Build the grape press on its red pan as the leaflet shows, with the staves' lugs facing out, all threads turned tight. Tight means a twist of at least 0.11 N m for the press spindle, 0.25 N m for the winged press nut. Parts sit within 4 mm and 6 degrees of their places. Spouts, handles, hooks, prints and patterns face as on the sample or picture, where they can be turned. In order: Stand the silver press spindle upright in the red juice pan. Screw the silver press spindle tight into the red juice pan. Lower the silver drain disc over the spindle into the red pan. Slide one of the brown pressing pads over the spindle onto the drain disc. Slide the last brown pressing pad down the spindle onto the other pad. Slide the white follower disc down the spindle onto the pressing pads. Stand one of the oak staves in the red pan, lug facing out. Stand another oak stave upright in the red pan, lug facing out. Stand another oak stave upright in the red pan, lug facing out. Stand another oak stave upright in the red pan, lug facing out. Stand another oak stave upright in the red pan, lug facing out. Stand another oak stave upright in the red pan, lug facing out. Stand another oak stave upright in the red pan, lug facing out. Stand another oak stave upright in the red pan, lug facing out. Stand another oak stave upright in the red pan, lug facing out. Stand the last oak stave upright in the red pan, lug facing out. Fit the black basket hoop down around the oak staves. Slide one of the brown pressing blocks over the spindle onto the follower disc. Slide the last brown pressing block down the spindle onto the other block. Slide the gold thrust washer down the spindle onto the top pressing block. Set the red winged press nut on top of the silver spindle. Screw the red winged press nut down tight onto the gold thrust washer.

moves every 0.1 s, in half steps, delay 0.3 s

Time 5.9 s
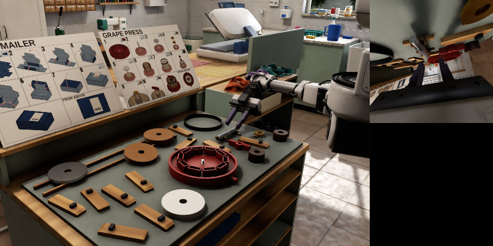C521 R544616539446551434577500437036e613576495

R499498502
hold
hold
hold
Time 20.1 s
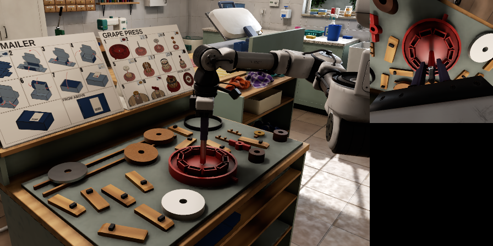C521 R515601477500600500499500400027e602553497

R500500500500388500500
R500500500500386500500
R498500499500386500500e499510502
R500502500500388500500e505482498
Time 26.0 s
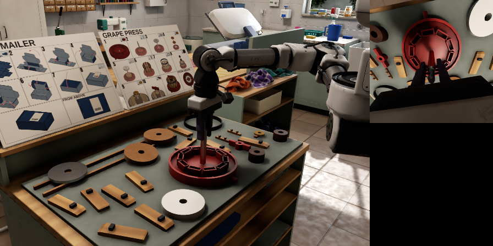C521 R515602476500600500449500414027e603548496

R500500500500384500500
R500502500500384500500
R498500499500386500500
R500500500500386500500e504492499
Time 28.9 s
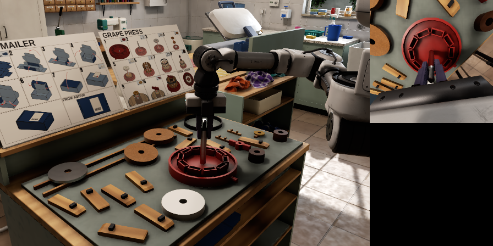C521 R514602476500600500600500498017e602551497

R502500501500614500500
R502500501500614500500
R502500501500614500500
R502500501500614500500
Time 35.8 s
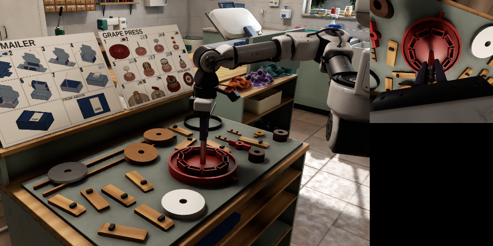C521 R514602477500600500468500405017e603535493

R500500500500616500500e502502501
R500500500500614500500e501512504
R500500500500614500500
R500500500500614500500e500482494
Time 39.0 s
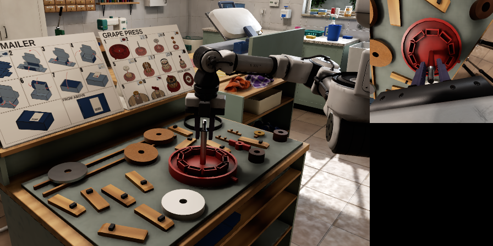C521 R515602477500600500600500497027e602558498

R500500500500386500500e501486498
R500500500500392500473
R500500500500430500500e503490499
R500500500500470500500
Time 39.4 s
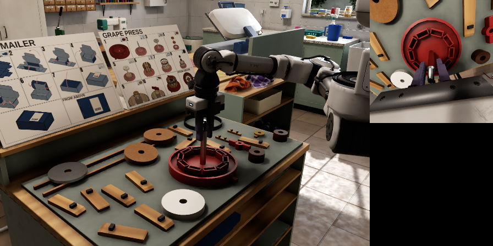C521 R515602477500600500569500572027e602558498

hold
R500500500
hold
hold
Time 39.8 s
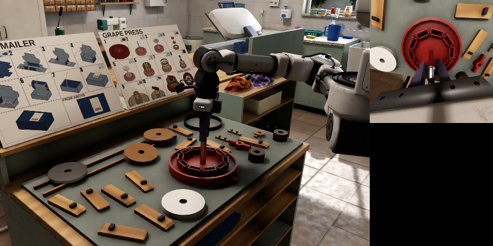C521 R515602477500600500524500597027e602556498

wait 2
R500500500500542500500
R500500500500586500500
R500500500500604500500
R499500502500606500500
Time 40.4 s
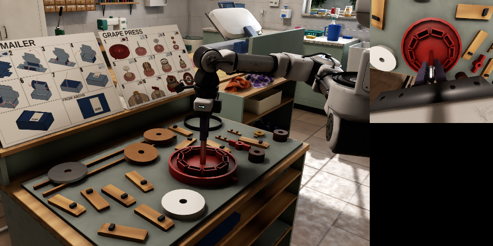C521 R515602476500600500523500597017e602556498

R499500502500606500500
R499500502500606500500
R499500502500606500500
R501500503500606500500
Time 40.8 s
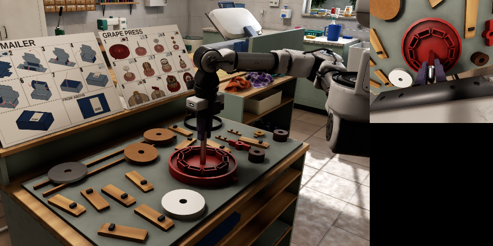C521 R514602476500600500579500561017e603552497

R501500503500606500500
R502500501500606500500
R502500501500606500500
R502500501500606500500
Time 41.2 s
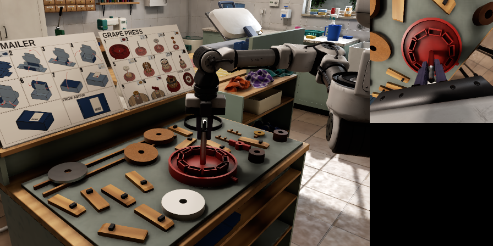C521 R514602476500600500599500488017e603546496

R502500501500606500500
R502500501500606500500
R502500501500606500500e501488496
R502500501500606500500e502500501
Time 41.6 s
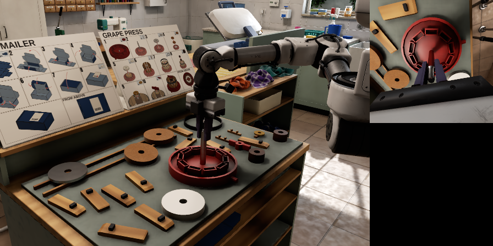C521 R514603476500600500563500422017e603540494

R502500501500606500500
R502500501500606500500e502504501
R502500501500606500500e504508501
R502500501500606500500e503498499
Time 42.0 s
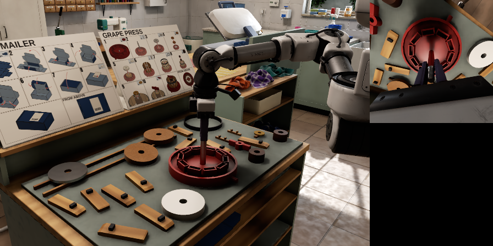C521 R514603477500600500491500400017e603537493

R502500501500606500500e501506503
R500500500500608500500
R500500500500608500500e499488496
R500500500500602500500e504504501
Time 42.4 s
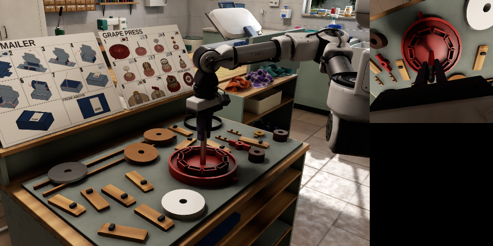C521 R514603477500600500424500435017e603536493

R501500498500566500500
Re501508503
hold
hold
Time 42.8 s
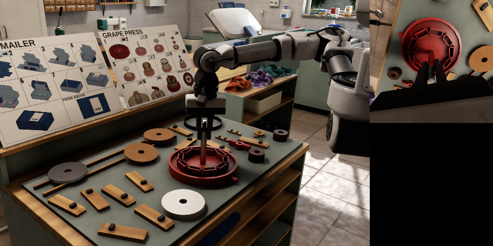C521 R514603476500600500400500504018e603536493

R500500500500502500523
hold
hold
hold
hold
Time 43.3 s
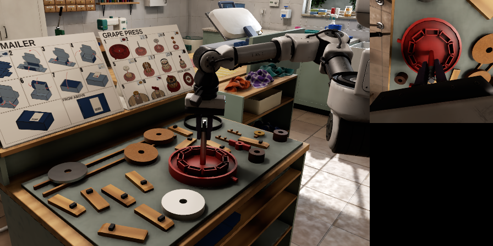C521 R514603476500600500401500514017e603537494

hold
hold
hold
R500490500
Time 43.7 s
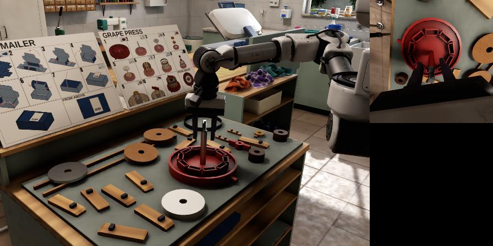C521 R514603476500600500401500515040e603537494

R500476500
R497456501500498500500
R489442500500492500540
R467438498502474501540
R442446496506456500540
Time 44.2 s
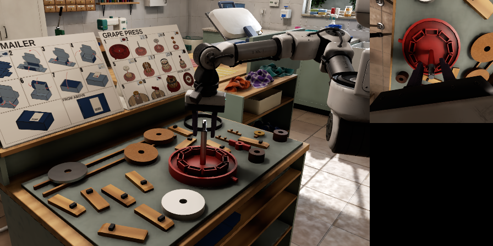C521 R514599476500600500401500515040e603536493

R413470494508438501540
R383490494511422504540
R375520493511414504538
R377538492511412506500
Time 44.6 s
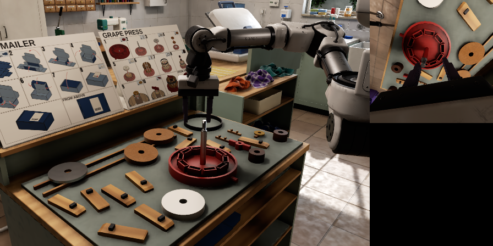C521 R507588476500600503400500492065e597532493

R379548492509412510500e406554502
R377554492509412510500e411558498
R378556490507414511500e416556491
R379556488507414511500e418558485
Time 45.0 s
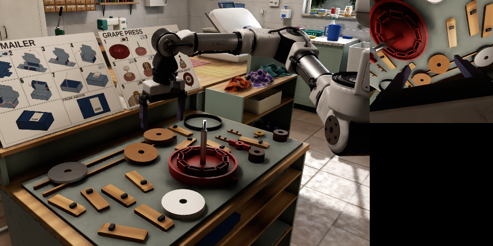C521 R481592474493599508423500436110e575536493

R379556488504412512500
R380556486502412513500
R383554487502416513500
R390552487500420513500
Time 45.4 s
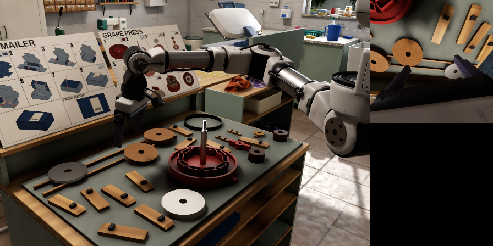C521 R456602472482598504476500403110e556548492

R407546487498432510500
R428538489499446508500
R453524494500464506500
R474514497499480504500
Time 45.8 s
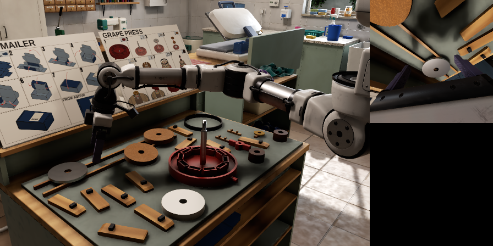C521 R432613469476597491535500406110e538560484

R487506500499490502500
hold
hold
hold
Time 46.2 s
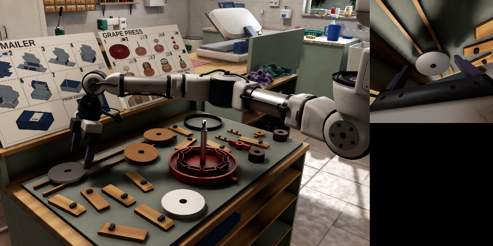C521 R423617468476596484556500417110e528565476

hold
R498510499
R495520496
R488532491
R484536490502500501500
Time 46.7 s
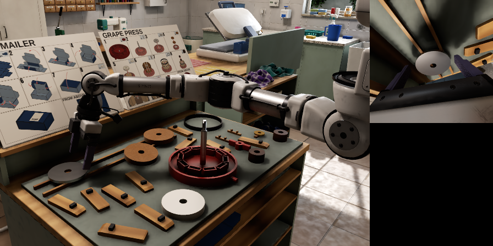C521 R422617468475596484556501417110e527565476

R483528488
R483514489
R488504493
R491502495
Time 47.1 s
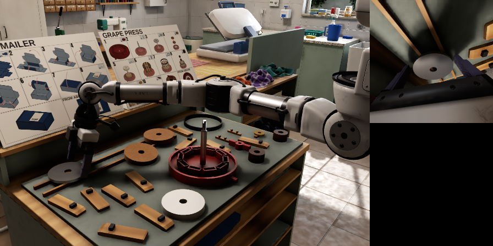C521 R420624466475596485556501417110e525568474

hold
hold
hold
R501500498500500500460
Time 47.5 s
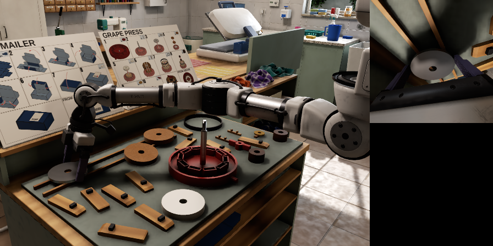C521 R417625465475596485556502417110e523569471

R499500497500500500460
R498500499500500500460
hold
R500500500500500500490
R500500500500500500490
R500500500500500500490
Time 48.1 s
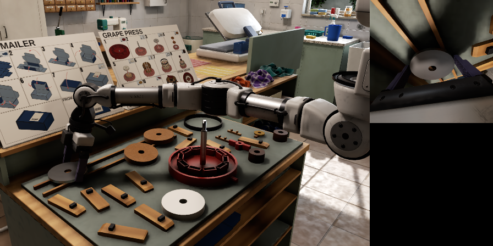C521 R417625465475596485556502417106e522569471

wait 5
R502494501
R506486500
R523472502
R545462506
R572454511
R593448515
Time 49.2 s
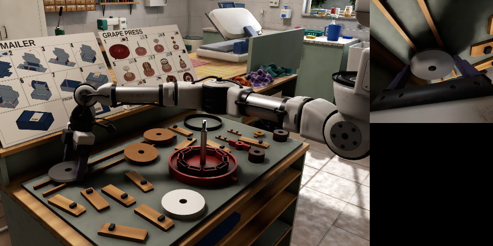C521 R418623464475596485556502417106e523568471

R605444515
R613446516
R616448515498500499500
R616446515
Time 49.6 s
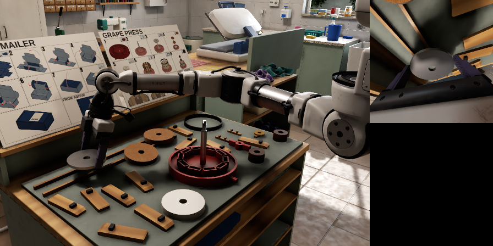C521 R434614467475596485556502417106e537564483

R616446515
R617446517
R617448517
R615446516498500499500e608490512
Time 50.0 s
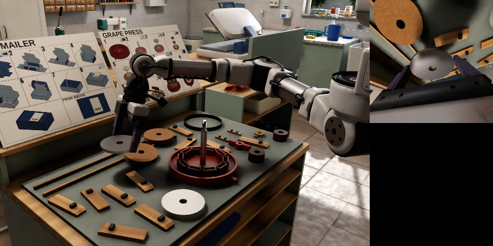C521 R459603470475596485556502417106e559559494

R616448515
R618452515
R616460515
R612472515
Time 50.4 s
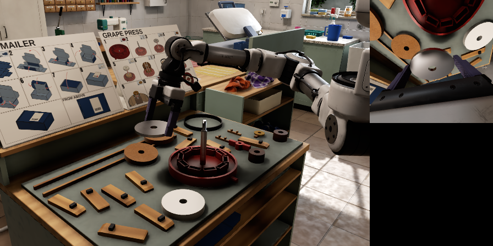C521 R483592473475596485556502417106e582555498

R595484513
R577494511
R550500508
R528500504
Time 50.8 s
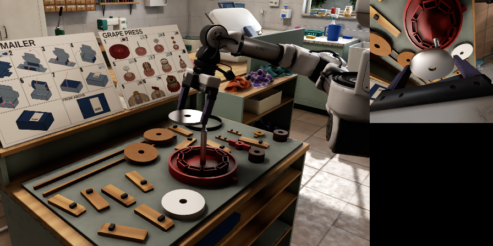C521 R507585477475596485556501417106e605554497

R512500502
hold
hold
hold
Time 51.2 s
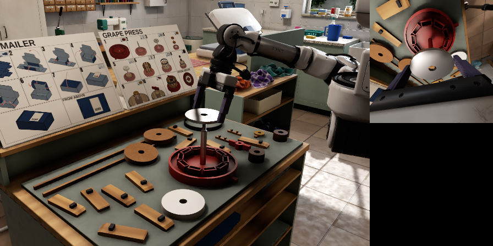C521 R516585478476596484556501417106e617556494

hold
R500502500
R500508500
R501520498
R501530498
R500538500
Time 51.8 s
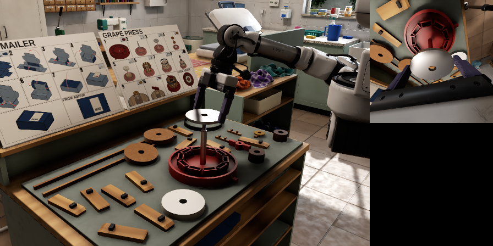C521 R517586478476596484556501417106e617556494

R502544501
R500554500
R500562500
R500570500
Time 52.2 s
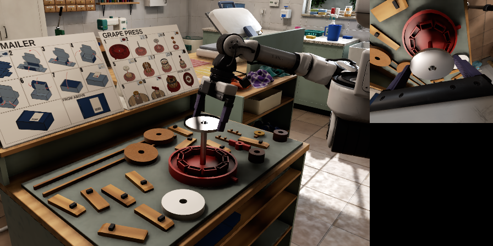C521 R516593478476596484556501417106e618560494

R500572500
R500566500
R502554501
R500534500
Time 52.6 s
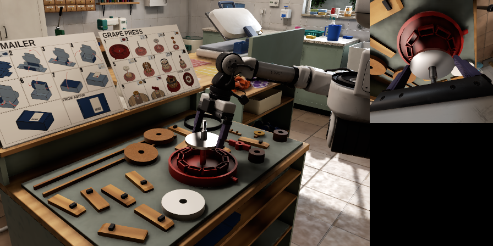C521 R517607478476596484556501417106e620567494

R500518500500500500510
R500506500
R501502498
hold
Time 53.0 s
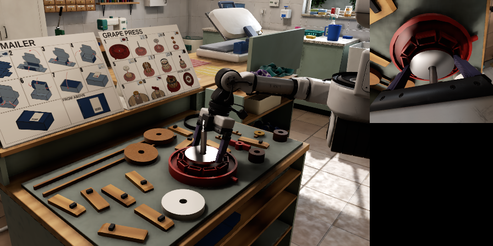C521 R516617478476596484556501417106e621572493

hold
R500500500
hold
hold
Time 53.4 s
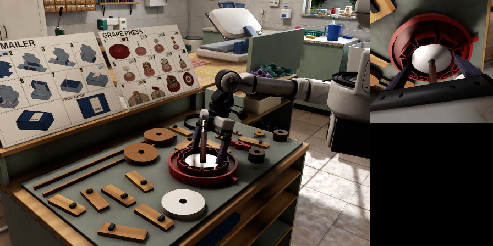C521 R517617478476596484556501417110e621573493

R503498503
R509492505
R514478509
R516462514
R509444529500504500500
R496432541500510500500
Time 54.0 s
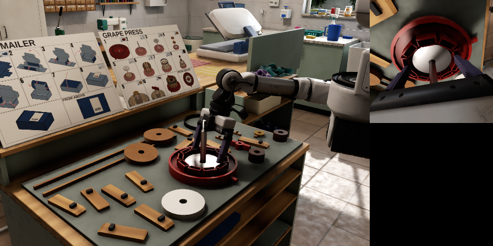C521 R518616479476596484556501417110e621573493

R473432556500516500500
R452444572500522500500
R438470582500526500500
R432498588500528500500
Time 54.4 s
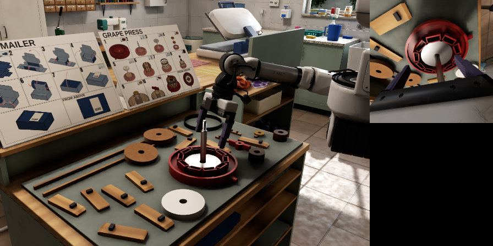C521 R517602487474596486550501414110e621565493

R430526592500530500500
R430548592500530500500e431518515
R432558588502530501500e431526513
R436558583502528501500
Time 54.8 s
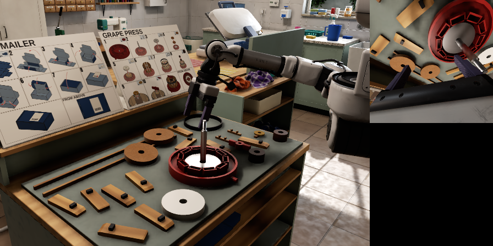C521 R505599503473596490535500406110e611561496

R445550569502522501500
R457542554502518501500
R472528537502512501500
R484518520502508501500
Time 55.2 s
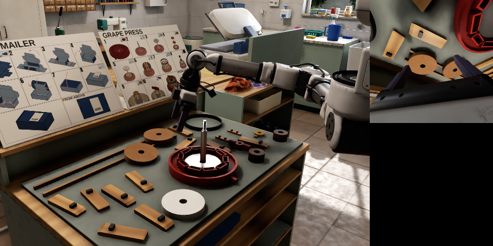C521 R491610521471596495515500401110e596565499

R495508509
hold
hold
R498500499
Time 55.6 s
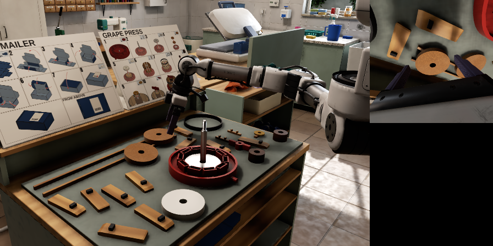C521 R486615528471596498507500400110e588567499

hold
hold
hold
R498510499
R494522500
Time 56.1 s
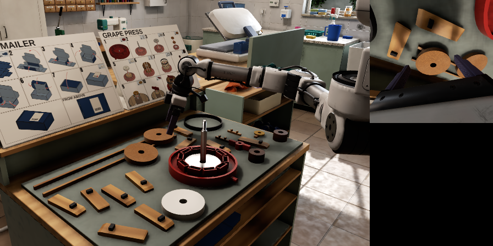C521 R485615528470596499507501400110e588567499

R485534499
R482538498
R479530499
R479516499
R484506498
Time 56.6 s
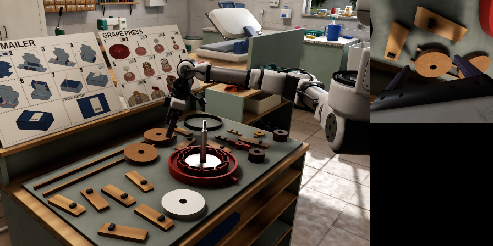C521 R484619528470596498507501400110e587569499

R492502499
hold
R498498499
R498498499500498500460
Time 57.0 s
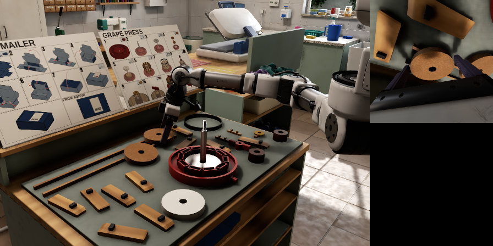C521 R480623527470596498507501400110e583571499

R498500499500498500460
R500500500500500500460
R500500500
R500500500500500500490
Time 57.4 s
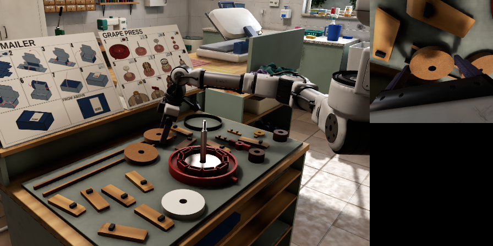C521 R479623527470596498508501400110e582571499

R500500500500500500490
R500500500500500500490
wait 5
R500494500
R501486496
R509470486
